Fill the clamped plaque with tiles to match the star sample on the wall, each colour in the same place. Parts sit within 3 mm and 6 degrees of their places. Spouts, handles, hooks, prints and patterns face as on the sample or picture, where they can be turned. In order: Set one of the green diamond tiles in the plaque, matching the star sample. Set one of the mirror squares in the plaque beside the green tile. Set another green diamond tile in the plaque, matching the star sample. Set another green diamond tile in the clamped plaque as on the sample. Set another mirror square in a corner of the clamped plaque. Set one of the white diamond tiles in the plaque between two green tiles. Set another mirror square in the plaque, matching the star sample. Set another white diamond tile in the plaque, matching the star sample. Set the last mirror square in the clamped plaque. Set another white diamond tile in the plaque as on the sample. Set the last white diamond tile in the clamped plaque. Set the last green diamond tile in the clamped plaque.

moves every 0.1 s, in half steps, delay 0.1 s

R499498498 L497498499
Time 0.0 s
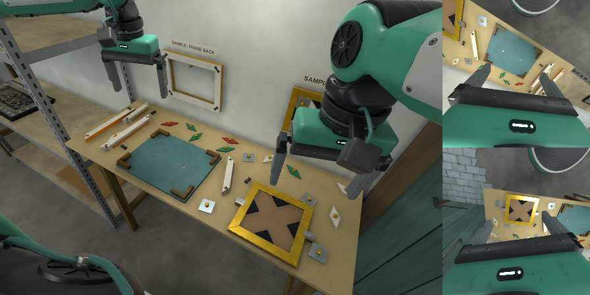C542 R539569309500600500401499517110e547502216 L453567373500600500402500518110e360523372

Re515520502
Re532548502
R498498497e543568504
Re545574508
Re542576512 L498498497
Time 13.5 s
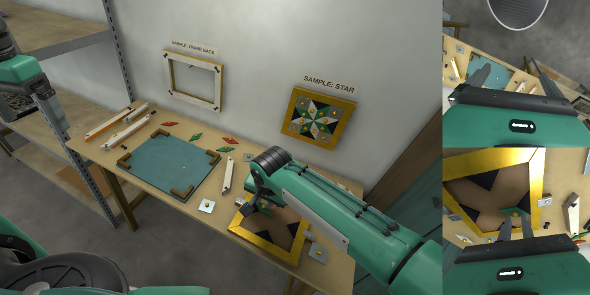C542 R535636346512597523412500547022e571560252 L411567339500600500402500518110e323520368

R489474582492500502500
R485486598493500504500e489520605
R485494603495498503500e482516609
R485496603495498503500e477512608
R485496603495500503500
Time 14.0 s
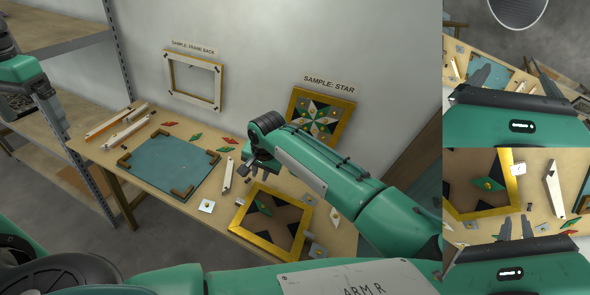C542 R533630367509598517411500546022e569564274 L411567339500600500402500518110e323520368

R484496601495500503500
R485500598497500502500
R487506586497500502500
R491518566497500502500
R494526541
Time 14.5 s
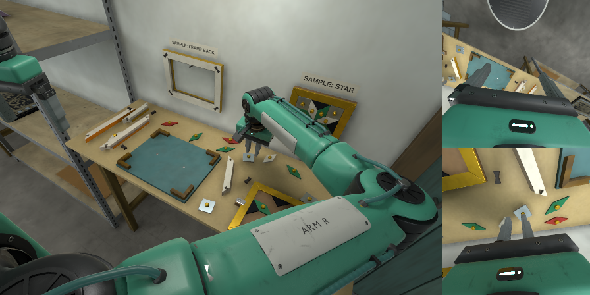C542 R529631393506599512411500546022e560568299 L411567339500600500402500518110e323520368

R496526516
R498518501
hold
hold
hold
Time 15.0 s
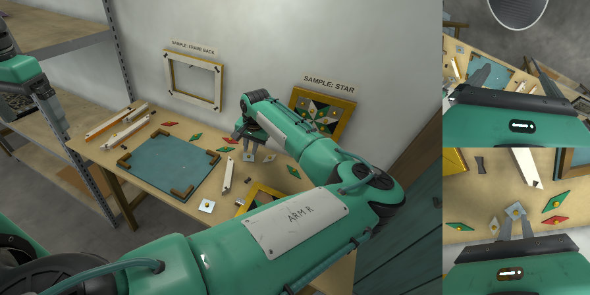C542 R529637399506599511411500546022e557570305 L411567339500600500402500518110e323520368

R497512499500498500500
R497526499
R499528498499498498500e494506509
R499518498
R499506498500500500500
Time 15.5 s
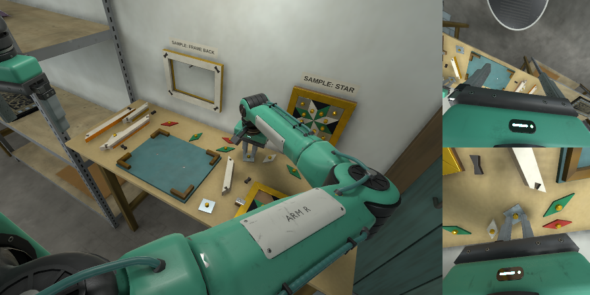C542 R528641399506599511411500545022e557572305 L411567339500600500402500518110e323520368

hold
R499498498
R497498499500500500478
hold
hold
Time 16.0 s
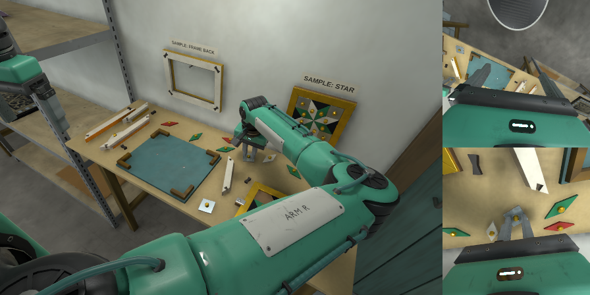C542 R529642399506599511411500545020e556572305 L411567339500600500402500518110e323519368

hold
R499494498
R499476498
R499458494
R502448476500508500500
R506450452500516500500
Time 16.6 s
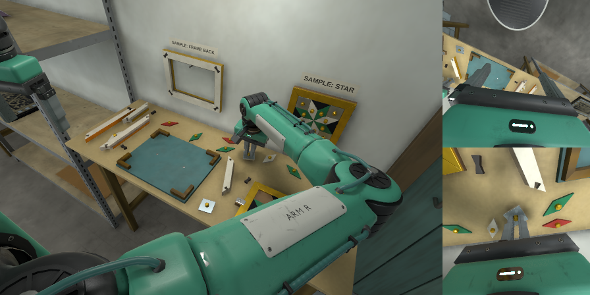C542 R529638399506599511411500545011e557570305 L411567339500600500402500518110e323519368

R512462424500522500500
R516478403500524500500
R516492392500526500500e535484415
R517498389500528500500
R515500390497528499500
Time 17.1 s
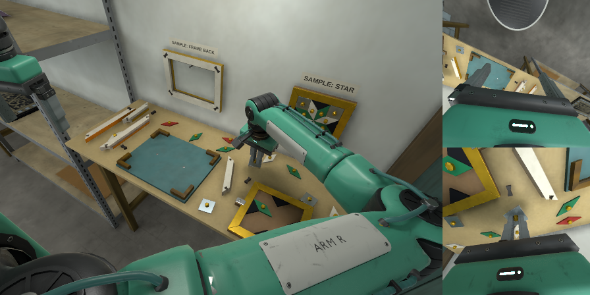C542 R532630379508599510421500561011e566566287 L411567339500600500402500518110e323519368

R515504397497526499500
R513514417498522501500
R509528438498516501500
R504530467500510500500
R500526488
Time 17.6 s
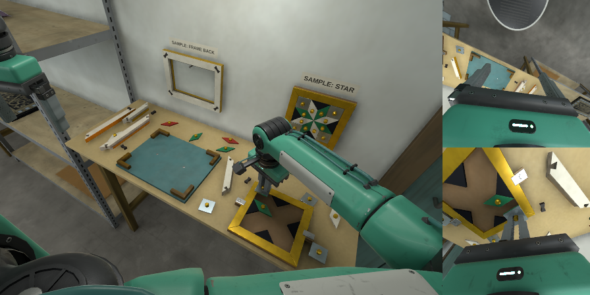C542 R536634355509599508436500577011e570563267 L411567339500600500402500518110e323520368

R496514498
hold
hold
hold
R500498500500498500500
R502502499
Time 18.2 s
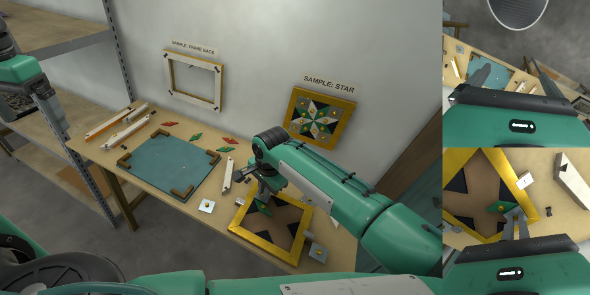C542 R536638353510599508437500578011e571564266 L411567339500600500402500518110e323520368

R500506500500498500500
R499506498
R497506499
R497506499
hold
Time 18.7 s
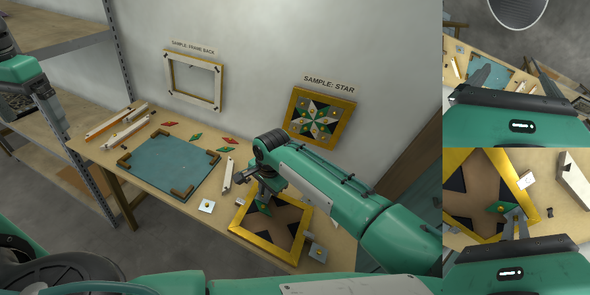C542 R537639354509599508436500577011e570565266 L411567339500600500402500518110e323520368

hold
hold
R499498498500500500511
hold
hold
hold
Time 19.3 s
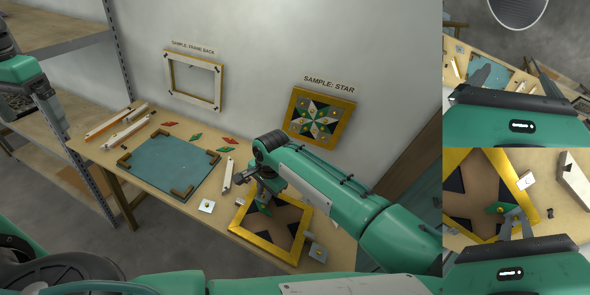C542 R537640354509599508436500577022e570565266 L411567339500600500402500518110e323520368

R497490499
R497476499
R494462509
R484454524500502500500
R472460545500504500500e490502557
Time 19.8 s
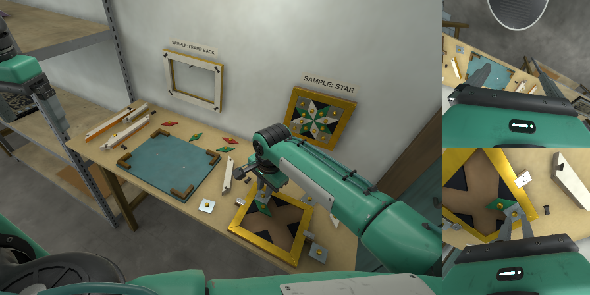C542 R536635355509599508436500577022e570564266 L411567339500600500402500518110e323520368

R463472567499504498500e485504582
R456484581499504498500
R450492587500506500500
R450496587
R451496589502504499500
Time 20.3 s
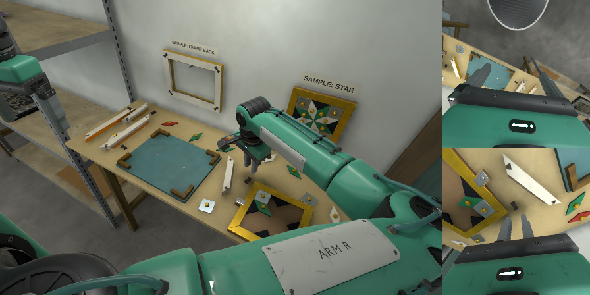C542 R525630375510599507440501580022e566566286 L411567339500600500402500518110e323520368

R451496589502506499500
R451498589502506499500
R452498586502504499500e447504586
R454500582502504499500e444504581
R458508570502504499500e447504570
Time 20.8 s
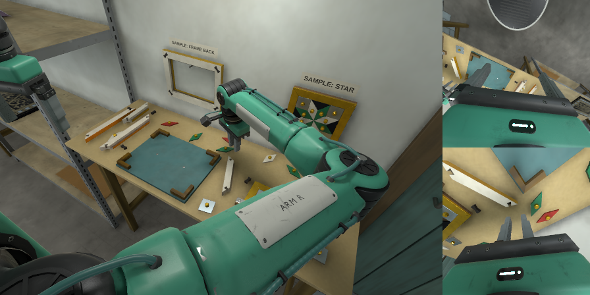C542 R513630398510599506443501582022e554569310 L411567339500600500402500518110e323520368

R469522552500504500500e456512550
R480526533
R492526514
R498518501503500501500
hold
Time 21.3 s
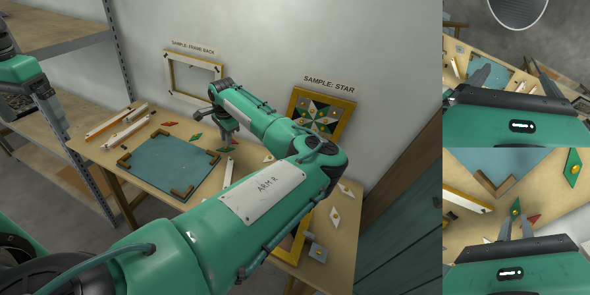C542 R507636409511599506445501584022e544572322 L411567339500600500402500518110e323519368

hold
hold
hold
R499512498500498500500
R499526498
R499528498
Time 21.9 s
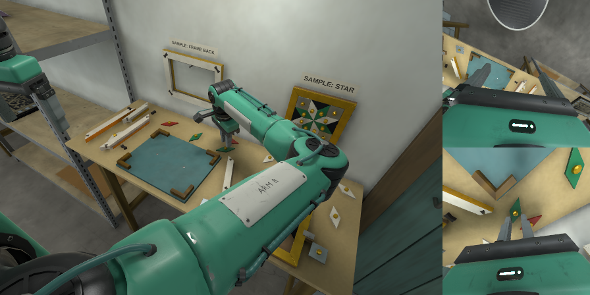C542 R507637408510599507445500583022e544573322 L411567339500600500402500518110e323519368

R499518498
R499508498
hold
R499498498
R499498498500500500478
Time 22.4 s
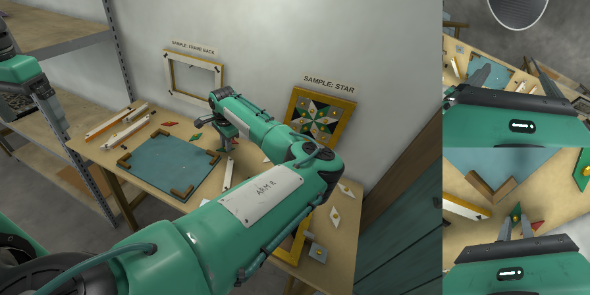C542 R507642408510599507445500583022e544575322 L411567339500600500402500518110e323520368

hold
hold
hold
R499494498
R499476498
R500458496500498500500
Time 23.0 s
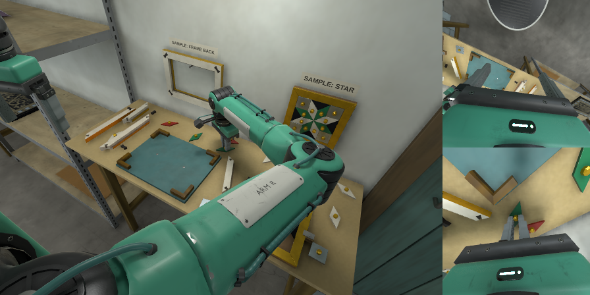C542 R507642408510599506445500583011e544575322 L411567339500600500402500518110e323520368

R509446480500494500500
R519446462500490500500
R537456438500486500500e548472447
R547470420500484500500
R555484410500482500500
